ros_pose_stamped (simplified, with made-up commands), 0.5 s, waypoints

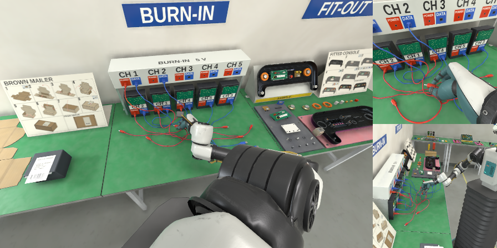R 387 -402 112, 60 24 -76, 37 -93 0, 0, tips 16 37 124, 16 58 125, 7 45 63, -10 42 56, -22 42 51. Base. Head -49 49. Camera 52 -64 688, 42 -49 -76, -75 -66 1
pose: {position: {x: 0.3870, y: -0.4021, z: 0.1120}, orientation: {x: -0.922, y: -0.176, z: -0.338, w: 0.064}}
gripper: {position: 0.0000}
thumb: {thumb_x: 0.0158, thumb_y: 0.0370, thumb_z: 0.1244}
index: {index_x: 0.0161, index_y: 0.0582, index_z: 0.1255}
middle: {middle_x: 0.0066, middle_y: 0.0451, middle_z: 0.0631}
ring: {ring_x: -0.0098, ring_y: 0.0421, ring_z: 0.0561}
little: {little_x: -0.0220, little_y: 0.0416, little_z: 0.0513}
base: {forward: 0.0000, left: 0.0000, turn_left: 0.000}
head: {pan: -0.851, tilt: 0.848}

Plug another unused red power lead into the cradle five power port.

pose: {position: {x: 0.3856, y: -0.5011, z: 0.0887}, orientation: {x: -0.938, y: 0.057, z: -0.342, w: -0.021}}
thumb: {thumb_x: 0.0175, thumb_y: 0.0541, thumb_z: 0.1181}
index: {index_x: 0.0188, index_y: 0.0418, index_z: 0.1191}
middle: {middle_x: 0.0066, middle_y: 0.0452, middle_z: 0.0631}
ring: {ring_x: -0.0099, ring_y: 0.0423, ring_z: 0.0559}
little: {little_x: -0.0214, little_y: 0.0408, little_z: 0.0516}
